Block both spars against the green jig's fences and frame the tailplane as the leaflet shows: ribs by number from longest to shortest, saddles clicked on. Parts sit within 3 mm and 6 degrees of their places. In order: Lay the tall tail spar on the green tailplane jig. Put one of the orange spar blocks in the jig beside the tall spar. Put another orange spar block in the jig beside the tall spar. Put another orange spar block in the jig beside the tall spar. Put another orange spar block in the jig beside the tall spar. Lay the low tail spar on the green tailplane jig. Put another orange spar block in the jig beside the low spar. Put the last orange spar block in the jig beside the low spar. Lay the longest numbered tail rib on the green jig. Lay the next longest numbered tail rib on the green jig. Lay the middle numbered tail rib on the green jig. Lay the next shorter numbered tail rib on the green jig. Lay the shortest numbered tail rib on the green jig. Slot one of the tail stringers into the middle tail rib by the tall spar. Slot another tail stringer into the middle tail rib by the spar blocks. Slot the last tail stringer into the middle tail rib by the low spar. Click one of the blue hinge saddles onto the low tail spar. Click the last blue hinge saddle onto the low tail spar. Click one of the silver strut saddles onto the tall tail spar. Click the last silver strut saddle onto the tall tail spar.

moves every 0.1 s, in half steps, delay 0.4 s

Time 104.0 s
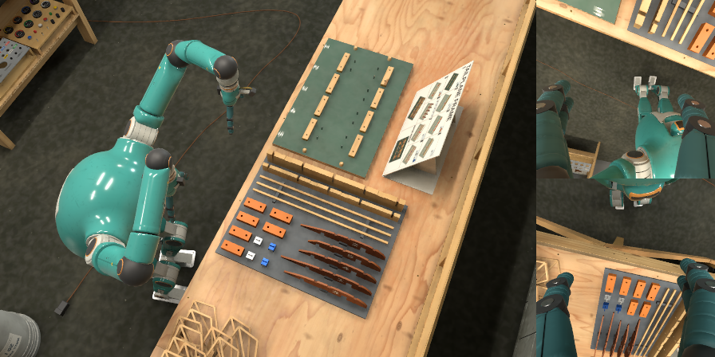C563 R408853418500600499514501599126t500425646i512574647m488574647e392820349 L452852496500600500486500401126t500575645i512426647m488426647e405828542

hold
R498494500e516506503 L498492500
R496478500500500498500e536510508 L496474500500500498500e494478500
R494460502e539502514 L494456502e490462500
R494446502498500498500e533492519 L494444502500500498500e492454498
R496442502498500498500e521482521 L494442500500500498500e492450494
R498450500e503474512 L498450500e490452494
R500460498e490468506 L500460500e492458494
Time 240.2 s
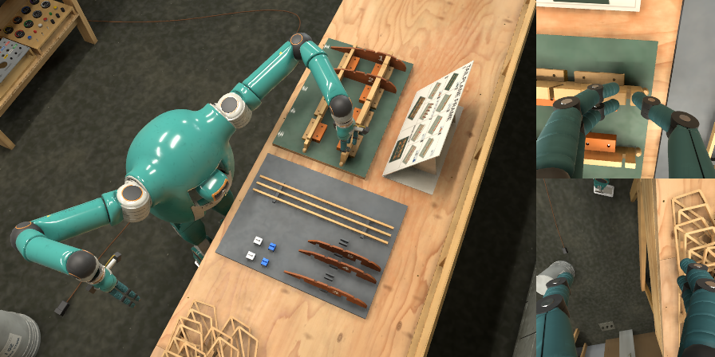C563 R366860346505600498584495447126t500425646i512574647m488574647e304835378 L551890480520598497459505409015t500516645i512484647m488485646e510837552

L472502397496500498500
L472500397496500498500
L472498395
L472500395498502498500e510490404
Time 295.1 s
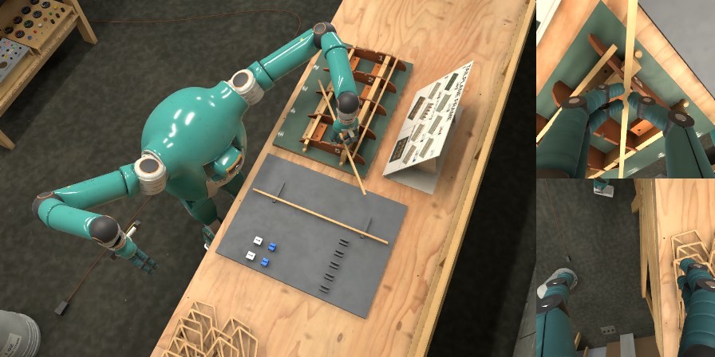C563 R378860370505600498584495447126t500425646i512574647m488574647e315835402 L548890490502600501403502477002t500511644i512491646m488491646e530832559

L520500585502536500500
L520500585502536500500
L521500577502534500500
L517502569502530500500e468516535
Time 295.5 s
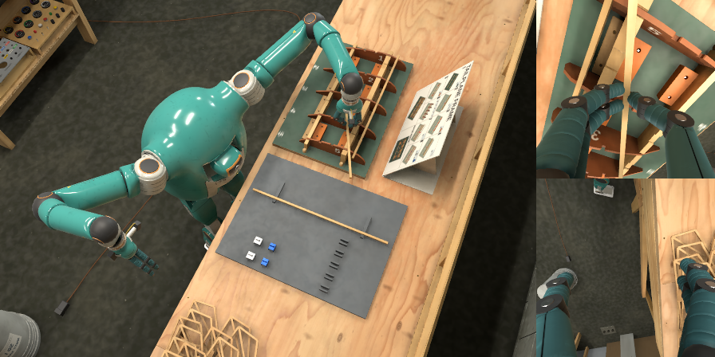C563 R378860370505600499584495447126t500425646i512574647m488574647e315835402 L552890507502600502400502501002t500511644i512491646m488491646e522835574

L514504557502524500500
L512506545500520500500
L509512530500512500500
L503514514500506500500
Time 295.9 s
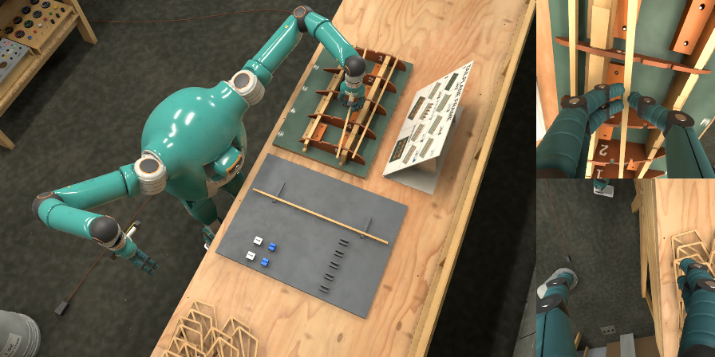C563 R378860370505600498584495447126t500425646i512574647m488574647e315835402 L556890527502600502405502530002t500511644i512492646m488491646e513838585

L500510506
L500504502
hold
hold
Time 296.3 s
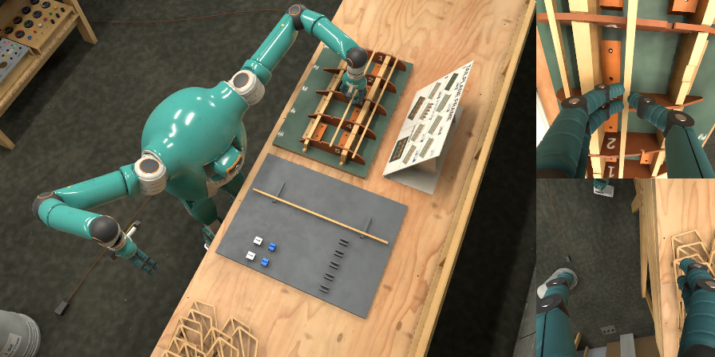C563 R378860370505600498584495447126t500425646i512574647m488574647e315835402 L558892535502600501409501542002t500511644i512492646m488491646e508840590

L502504498
L502508498
L502510498
L502508498498500500500
L502508500
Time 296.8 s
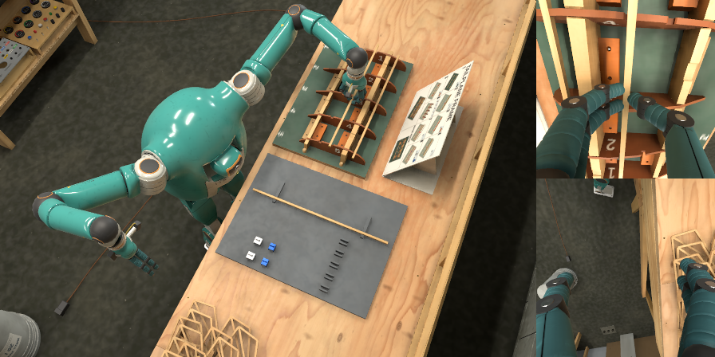C563 R378860370505600498584495447126t500425646i512574647m488574647e315835402 L558893536502600501409501542002t500511644i512492646m488491646e508840590

L500510502
L500510500
L500510500
L500512500
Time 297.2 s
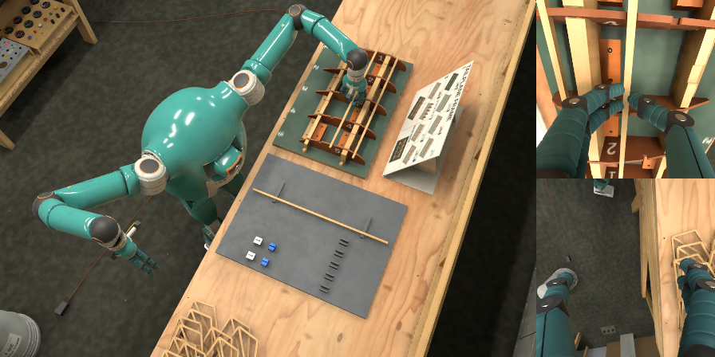C563 R378860370505600498584495447126t500425646i512574647m488574647e315835402 L559895535502600501409501542002t500511644i512492646m488491646e508840590

L500512500
hold
hold
L500504500
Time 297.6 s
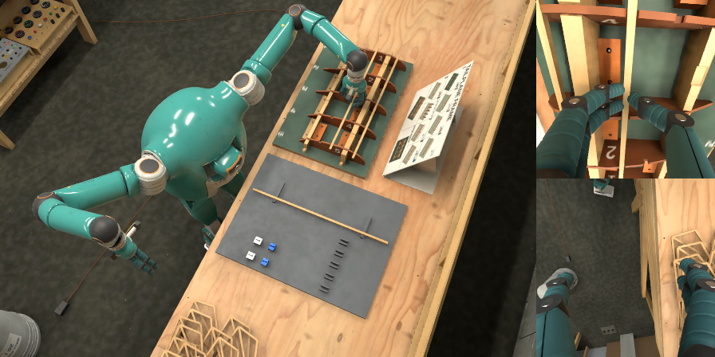C563 R378860370505600498584495447126t500425646i512574647m488574647e315835402 L559897535502600501409502542002t500511644i512491646m488491646e508840590

hold
Lt500487494i500511495m500511495
L500502500t500496499i500504499m500504499
Lt500501500i500499500m500499500
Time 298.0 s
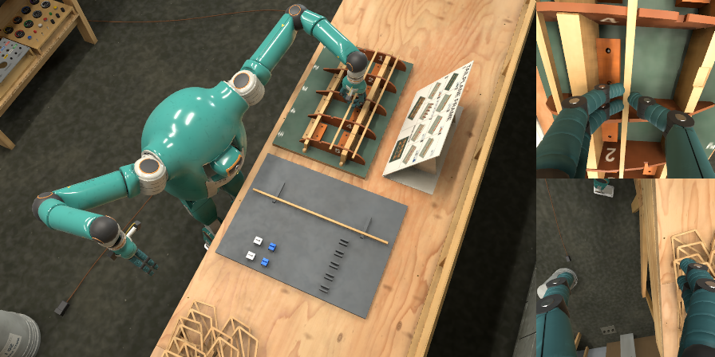C563 R378860370505600498584495447126t500425646i512574647m488574647e315835402 L559898535502600501409502542002t500511644i512492646m488491646e508840590

Lt500502500i500498500m500498500
Lt500503500i500497500m500497500
Li500497500m500497500
hold
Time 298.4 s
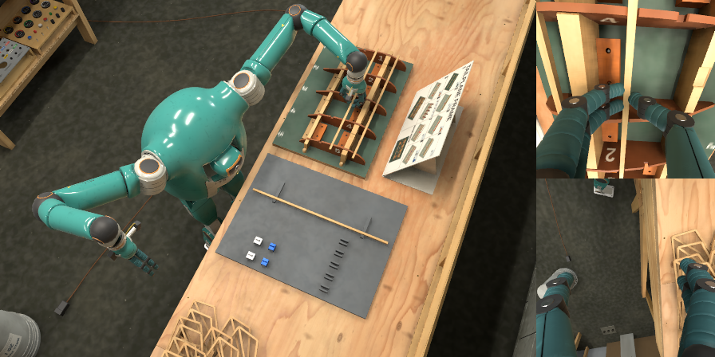C563 R378860370505600499584495447126t500425646i512574647m488574647e315835402 L559898535502600501409502542004t500512645i512491647m488491646e508840590

Li500496500m500497500
Lt500501500m500497500
hold
hold
L500498500
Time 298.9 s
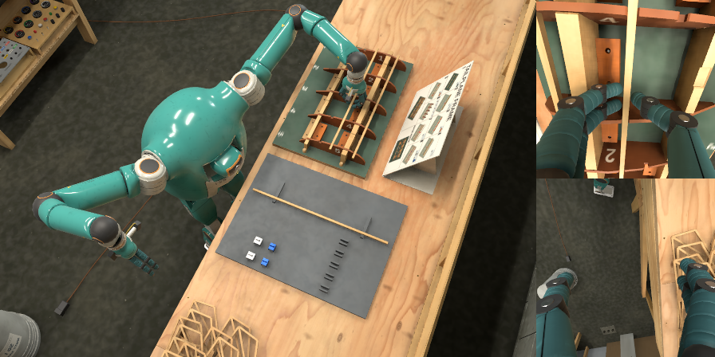C563 R378860370505600498584495447126t500425646i512574647m488574647e315835402 L559899535502600501409502542010t500515645i512488647m488488647e508840590

hold
L500498500
L498496500
L498486500
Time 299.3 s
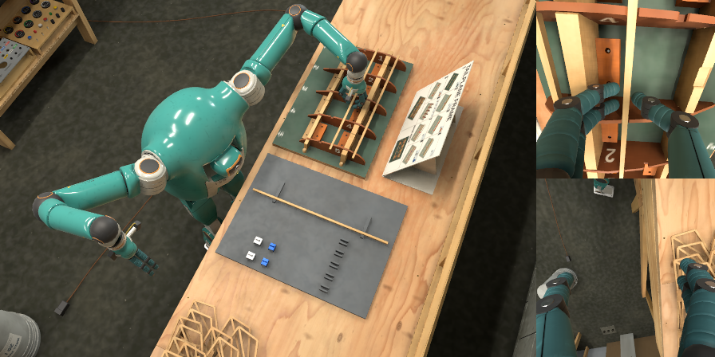C563 R378860370505600498584495447126t500425646i512574647m488574647e315835402 L559899535502600501409502542014t500516645i512485647m488485647e508840590

L498478498500498500500
L495470482500492500500
L490468460500484500500
L483478433500474500500
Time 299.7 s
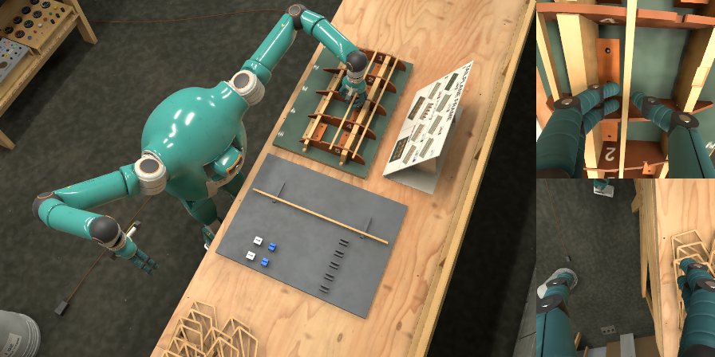C563 R378860370505600498584495447126t500425646i512574647m488574647e315835402 L559898535502600501409502542014t500516645i512485647m488485647e508840590

L478486413500466500500
L476494405500464500500
L474498407500464502500
L474500407498462502500
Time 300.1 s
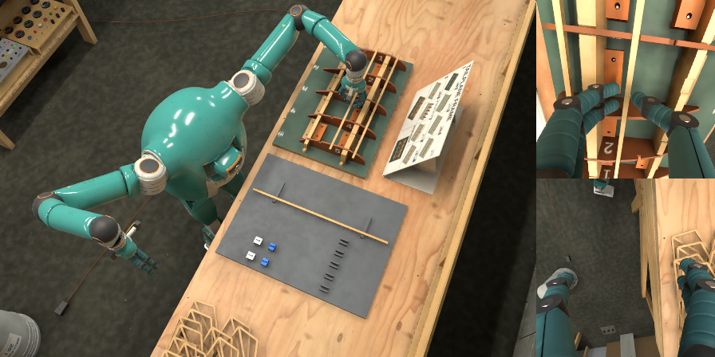C563 R378860370505600498584495447126t500425646i512574647m488574647e315835402 L557891529502600501406502534014t500516645i512485647m488485647e509839588

L476500405498462500500
L476500405500462500500e541484428
L474500405500462500500e535478423
L474500405498462498500
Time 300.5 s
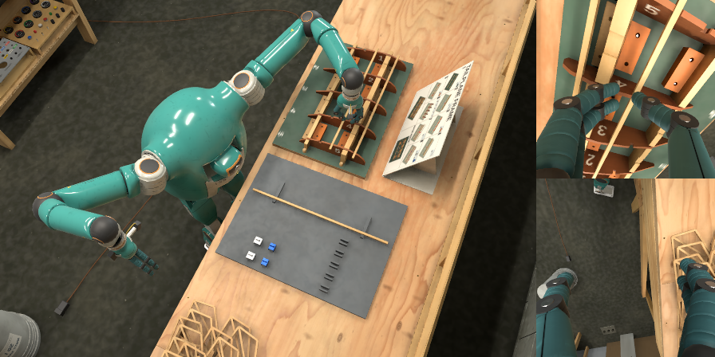C563 R378860370505600498584495447126t500425646i512574647m488574647e315835402 L552890509502600502400502507014t500516645i512485647m488485647e520836578

L476500407498462500500
L476500407498462500500
L474500405498464500500
L474502405500464500500
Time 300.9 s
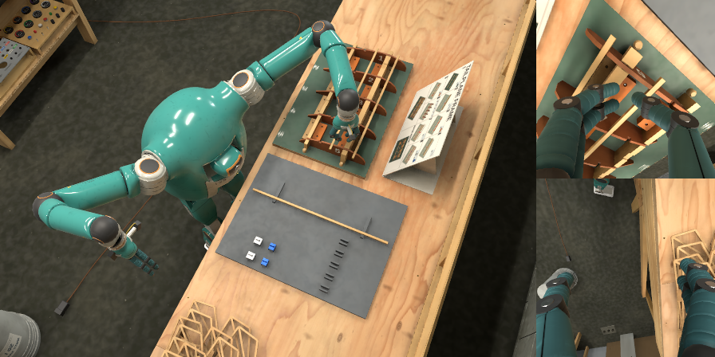C563 R378860370505600498584495447126t500425646i512574647m488574647e315835402 L547890491502600502402502482014t500516645i512485647m488485647e529833562

L474502407500462500500e506486408
L476504407498462498500
L476506409498464498500
L476510413498466500500
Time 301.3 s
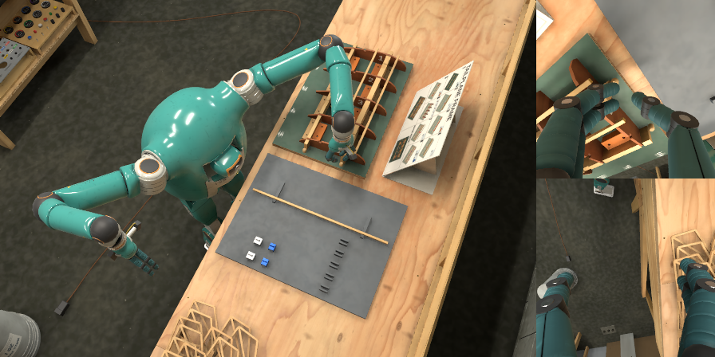C563 R378860370505600498584495447126t500425646i512574647m488574647e315835402 L541890467501600502412502453014t500516645i512485647m488485647e534830543

L478514415498466500500
L479520419500468500500
L479524423500470500500
L481530431498474500500e481510431
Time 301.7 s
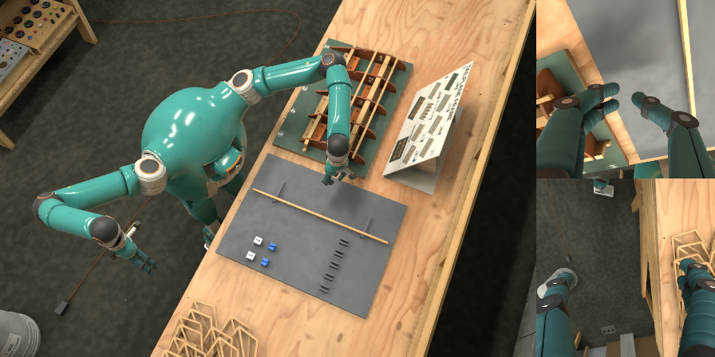C563 R378860370505600498584495447126t500425646i512574647m488574647e315835402 L537891449502600503426503432014t500516645i512485647m488485647e535828522

L484536441498476498500
L488542455498482498500
L493546472500490500500
L497536486500494500500
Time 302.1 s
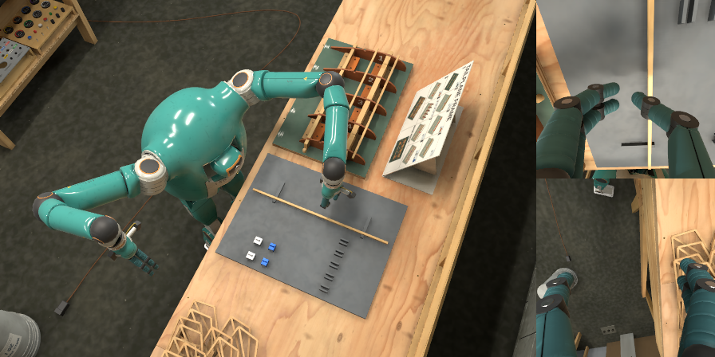C563 R378860369505600498584495447126t500425646i512574647m488574647e315835402 L532896429501600503447503415014t500516645i512485647m488485647e532830503

L498526496
L500514500
hold
hold
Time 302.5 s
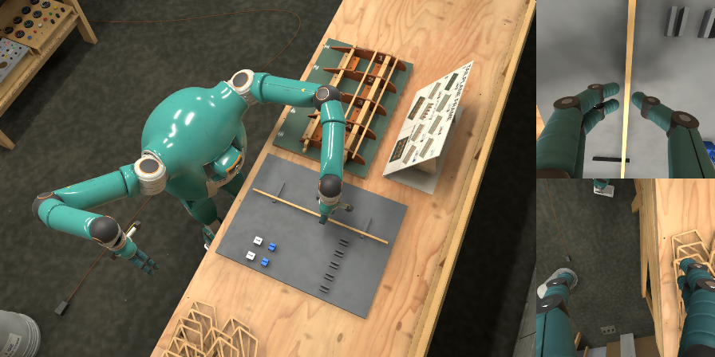C563 R378860369505600498585495447126t500425646i512574647m488574647e315835402 L530904421501600503457503410014t500516645i512485647m488485647e530834493

L500510500498500500500
L500520500
L500522500
L500516500
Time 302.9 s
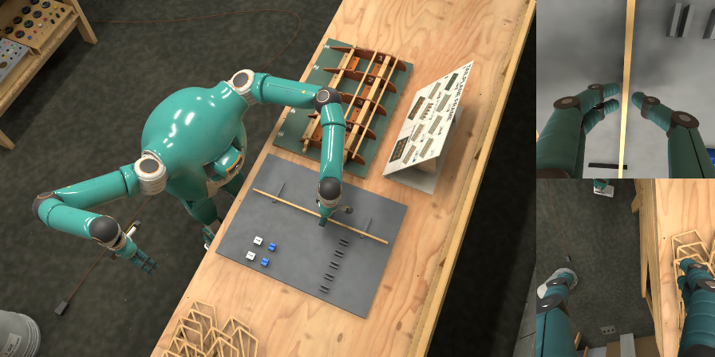C563 R378860370505600498584495447126t500425646i512574647m488574647e315835402 L530908421501600503458503409014t500516645i512485647m488485647e530836492

hold
hold
L500500500
hold
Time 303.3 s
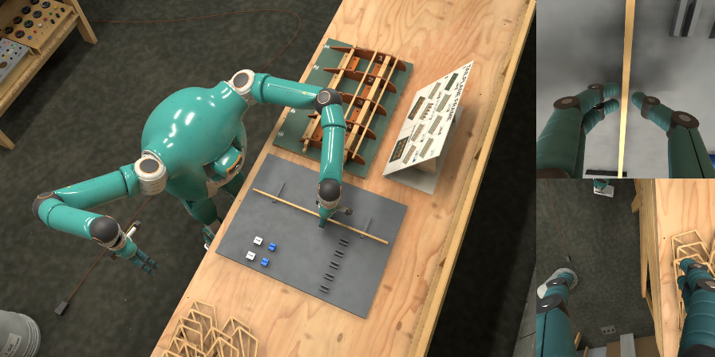C563 R378860370505600498584495447126t500425646i512574647m488574647e315835402 L530911420501600502458502409014t500516645i512485647m488485647e530838492

Lt500496500i500504500m500504500
Li500505500m500505500
Lt500496500i500505500m500505500
Lt500496500i500505500m500505500
Lt500498500i500505500m500505500
Lt500497499i500503499m500503499
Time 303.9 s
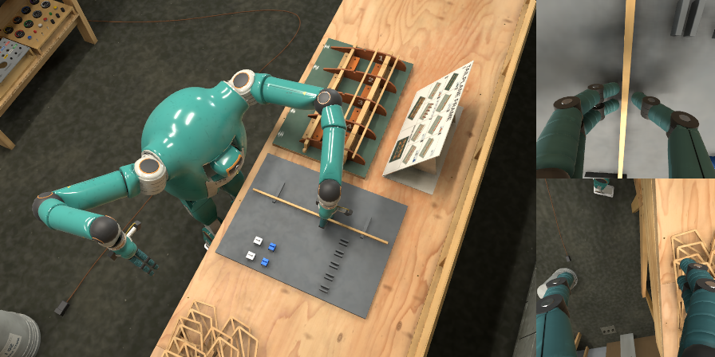C563 R378860370505600498584495447126t500425646i512574647m488574647e315835402 L530912420501600502458502409013t500515645i512485647m488485647e530838492

Lt500490495i500508496m500508496
Lt500483491i500512493m500512493
Lt500481490i500514493m500514493
Lt500482491
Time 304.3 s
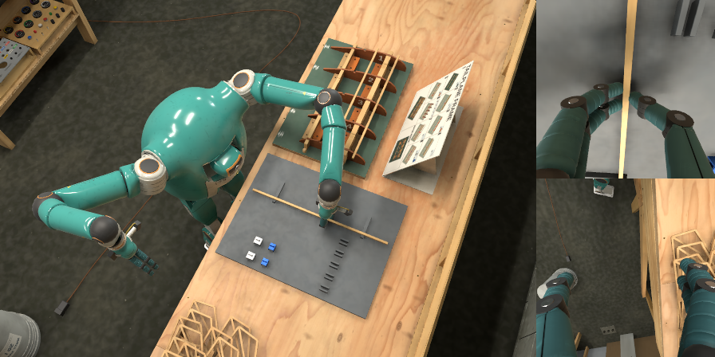C563 R378860370505600498584495447126t500425646i512574647m488574647e315835402 L530912421501600502458502409005t500512646i512490647m488490647e530838492

hold
hold
L500498500
L500492500
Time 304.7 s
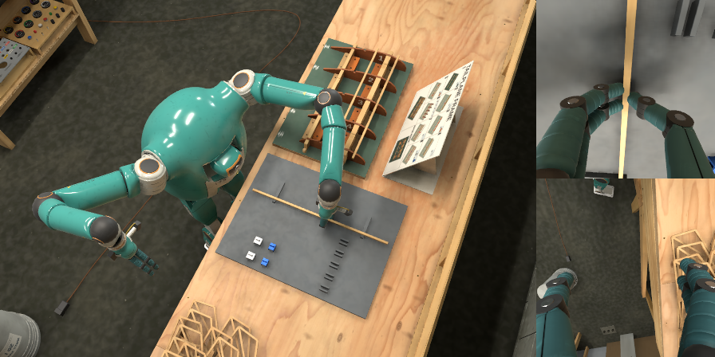C563 R378860370505600498584495447126t500425646i512574647m488574647e315835402 L530912420501600502458502409002t500510645i512491646m488491646e530838492

L500482500498502500500
L502466506
L503452514500504500500
L507442534502514500500
L508440556502522500500
L513448577500528500500
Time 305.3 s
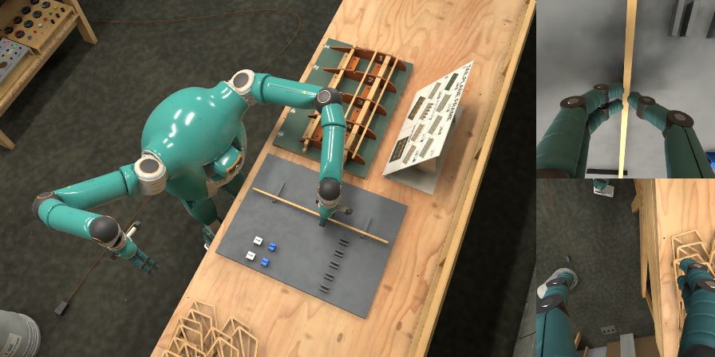C563 R378860370505600498584495447126t500425646i512574647m488574647e315835402 L530910420501600502458502409002t500510645i512491646m488491646e530837492

L514462589500534502500e516474589
L516474595502536502500
L516480595502536500500
L516484597502536500500
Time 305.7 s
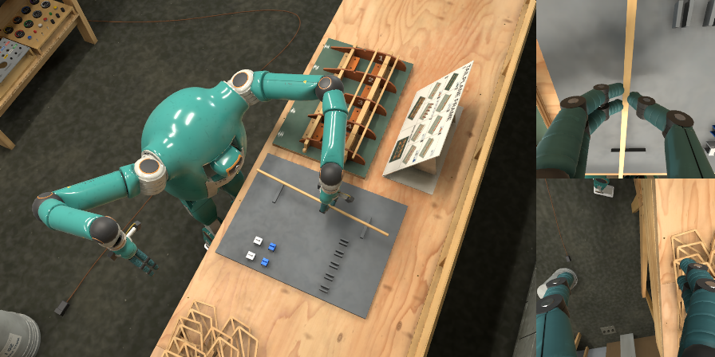C563 R378860369505600499584495447126t500425646i512574647m488574647e315835402 L531897430502600501447502415002t500510645i512491646m488491646e532831501

L516492599502536500500
L518496599502538502500
L518496599502538502500
L516498599502536500500
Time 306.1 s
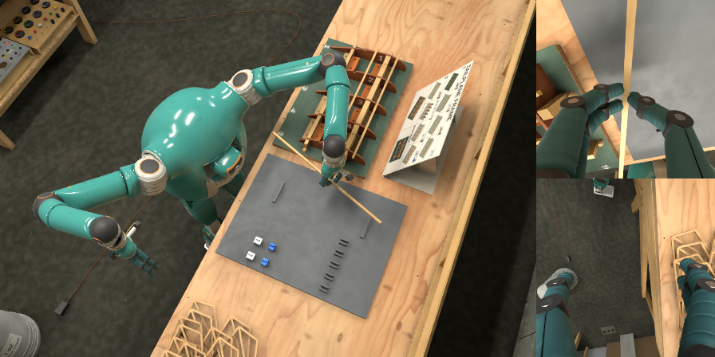C563 R378860370505600499584495447126t500425646i512574647m488574647e315835402 L534891450502600501426502433002t500510645i512491646m488491646e535828521

L516500599502536500500
L516500599502538500500
L516500599502538500500
L516500599502536500500
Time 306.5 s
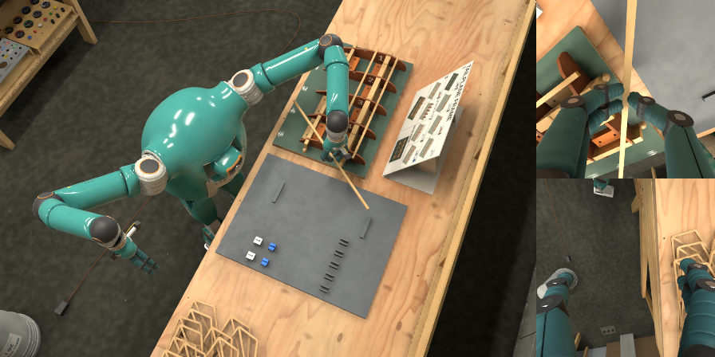C563 R378860370505600499584495447126t500425646i512574647m488574647e315835402 L538890472501600501410502456002t500510645i512491646m488491646e534830543

L516500599502536500500
L518500599502538500500
L516500597502538500500
L516500597502538500500
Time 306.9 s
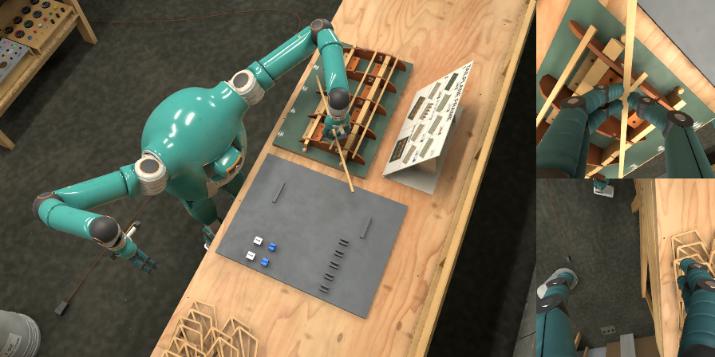C563 R378860370505600499584495447126t500425646i512574647m488574647e315835402 L541890494502600501402502483002t500510645i512491646m488491646e528833564

L516500597502536500500e443524560
L514504589502534500500
L513506577500530500500
L511512565502526500500
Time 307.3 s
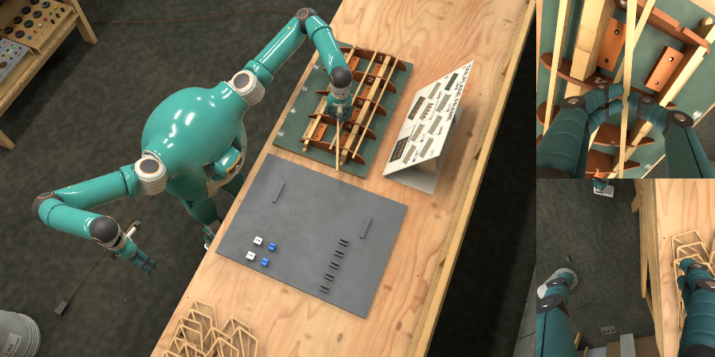C563 R378860370505600499584495447126t500425646i512574647m488574647e315835402 L544890513502600501400502507002t500510645i512491646m488491646e516837582

L508514550502520500500
L505518532502512500500
L503518514
L502512504
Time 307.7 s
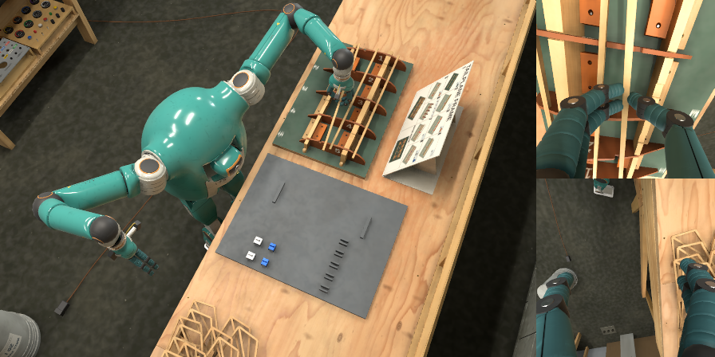C563 R378860370505600498584495447126t500425646i512574647m488574647e315835402 L546891533502600501405502532002t500510645i512491646m488491646e504842593

hold
hold
hold
L500504500500502500500
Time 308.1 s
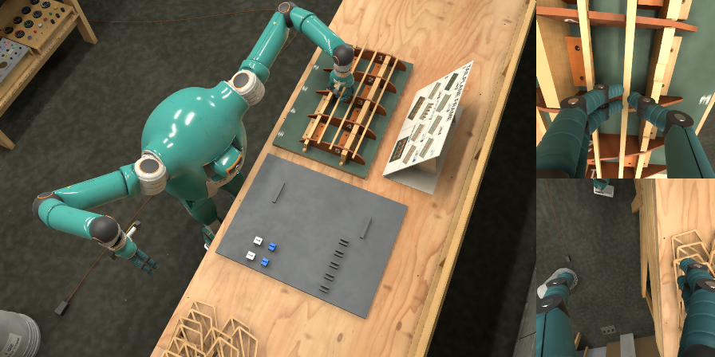C563 R378860370505600498584495447126t500425646i512574647m488574647e315835402 L548895540502600501409502541002t500510645i512491646m488491646e499843596

L502508500498502500500
L502510500
L502510500498500500500
L502510500
L500508500
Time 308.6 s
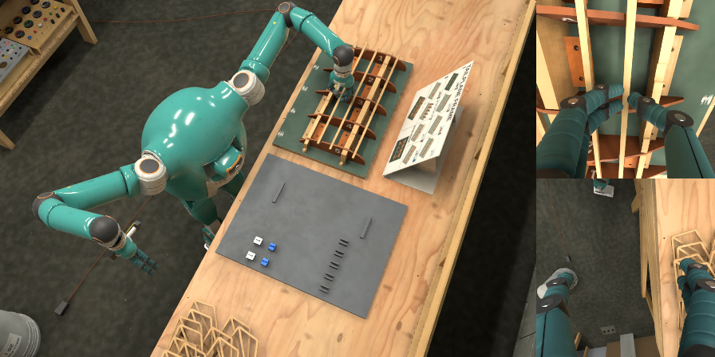C563 R378860370505600498584495447126t500425646i512574647m488574647e315835402 L548896540502600501409502542002t500510645i512491646m488491646e499843597

L500510500
L500510500
L500510500
L500512500e500506502
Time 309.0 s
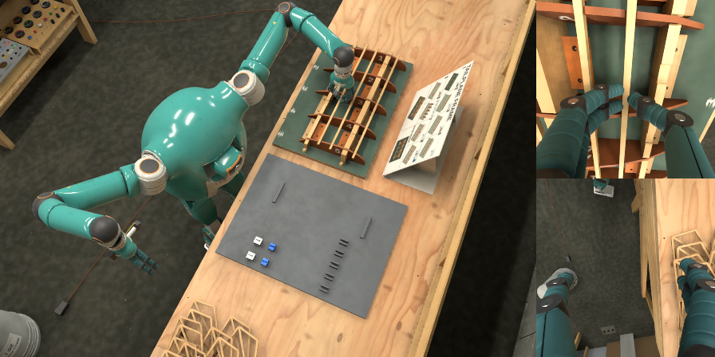C563 R378860370505600498584495447126t500425646i512574647m488574647e315835402 L548898540502600500409502542002t500510645i512491646m488491646e498843597

Le502508502
L500502500
hold
hold
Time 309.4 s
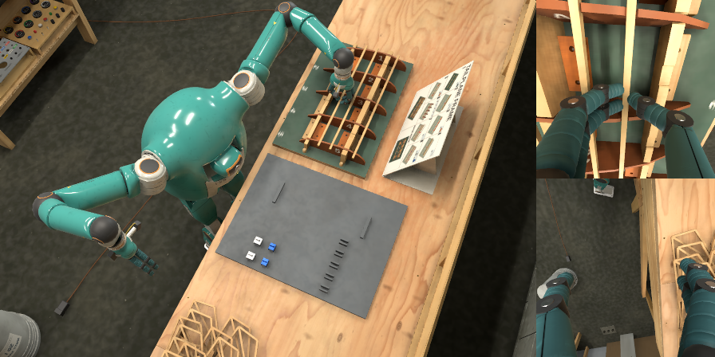C563 R378860370505600498584495447126t500425646i512574647m488574647e315835402 L548900540502600500409502542002t500510645i512491646m488491646e498843597

Lt500487494i500510496m500510496
Lt500495498i500504499m500504499
Lt500501500i500499500m500499500
Lt500502500i500498500m500498500
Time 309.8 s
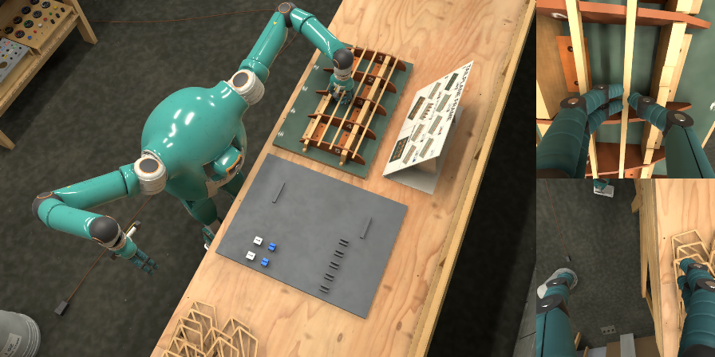C563 R378860370505600499584495447126t500425646i512574647m488574647e315834402 L548900540502600500409502542002t500510645i512491646m488491646e498844597

Lt500503500i500497500m500497500
L500500500t500504500i500496500m500496500
Lt500510500i500490500m500490500
Lt500508500
Li500493500m500493500
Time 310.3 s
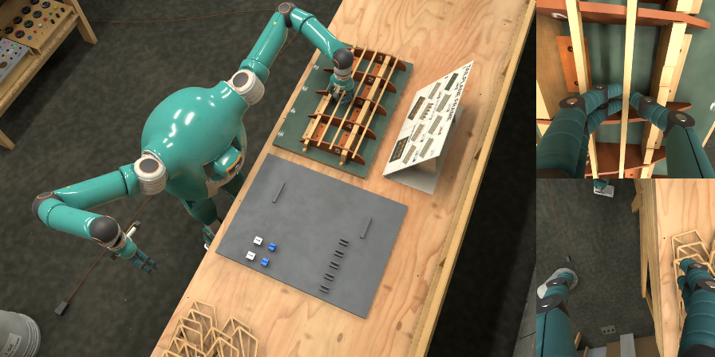C563 R378860370505600499585495447126t500425646i512574647m488574647e315834402 L548900540502600500409502542005t500512645i512490646m488490646e498844597

Lt500502500
hold
Li500498500
L500498500m500498501
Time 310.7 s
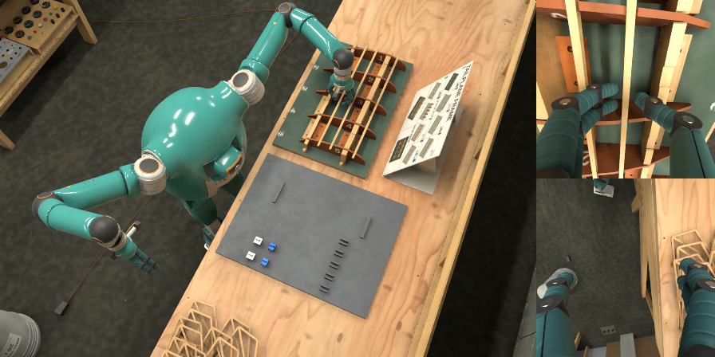C563 R378860370505600498584495447126t500425646i512574647m488574647e315834402 L548901540502600500409502542022t500521645i512481646m488481646e498844597

Li500497501
L500496500i500498501
L500486500
L498476498500498502500
L493472486500492502500i500501500
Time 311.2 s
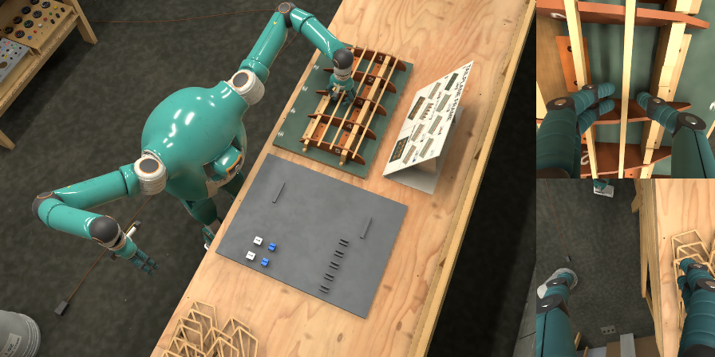C563 R378860370505600498584495447126t500425646i512574647m488574647e315834402 L548900540502600500409502542027t500523645i512479646m488478647e498844597

L487472471500482500500
L480478455500472500500
L472486445500466500500
L470494441500464500500
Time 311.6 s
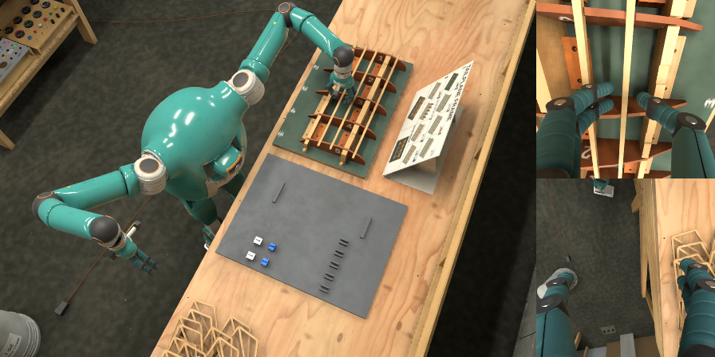C563 R378860370505600498584495447126t500425646i512574647m488574647e315834402 L547897540502600500409502541028t500523645i512477647m488478647e499844597

L473496439500462502500
L473498439498462502500
L472500441498462500500
L470500441500462500500
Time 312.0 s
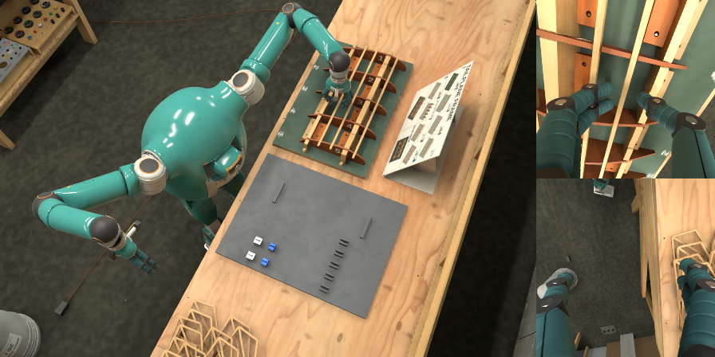C563 R378860370505600498584495447126t500425646i512574647m488574647e315834402 L543892530502600500402502520028t500523645i512478647m488478647e503842594

L471500439500462500500
L473500439498462500500
L471500439498460502500
L470500441500460502500
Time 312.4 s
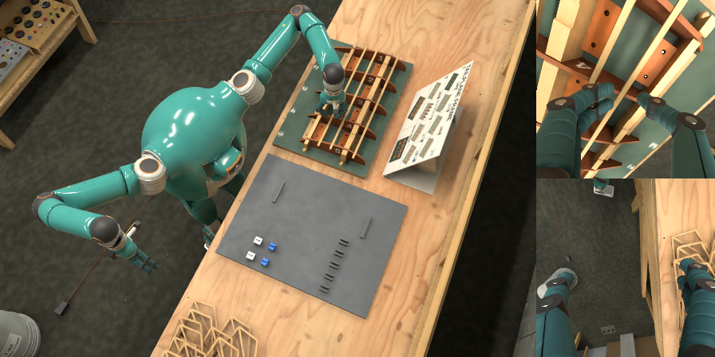C563 R378860370505600498585495447126t500425646i512574647m488574647e315834402 L537892516502600501400502492028t500523645i512478647m488478647e511838587

L472500441500462500500
L473500439498462500500
L473500439498462500500e528484443
L473500439500462500500e527480437
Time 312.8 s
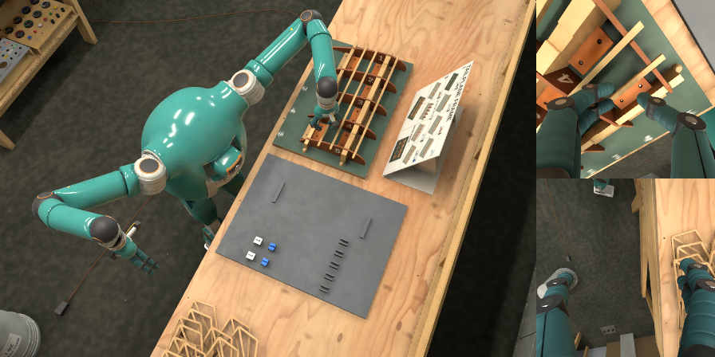C563 R378860370505600498584495447126t500425646i512574647m488574647e315834402 L530892503501600501407502463028t500523645i512478647m488478647e519835577

L470500441500462500500
L470500441498462500500
L472500441498462500500
L472500441500462502500
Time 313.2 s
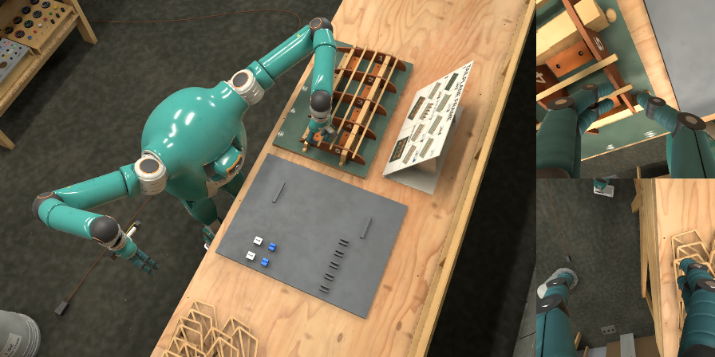C563 R378860370505600498584495447126t500425646i512574647m488574647e315835402 L525892491501600501419502441028t500523645i512478647m488478647e527832565

L471500439500462502500
L471500439498462500500
L470500441498462500500
L472500441498462500500e497482432
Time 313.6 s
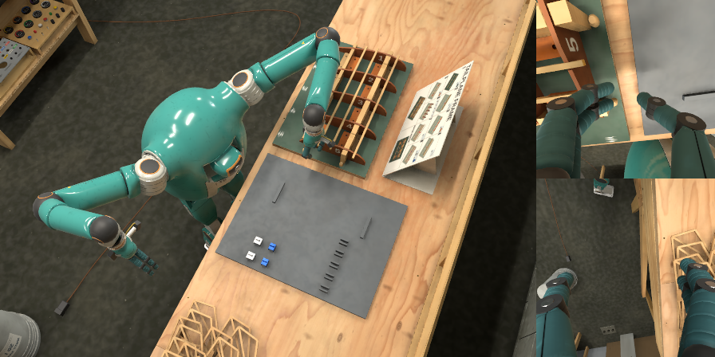C563 R378860370505600498584495447126t500425646i512574647m488574647e315835402 L519892476501600502442502419028t500523645i512478647m488478647e532829550

L473500439500462500500
L473500439500462500500
L470502441498462500500
L470500441498462500500
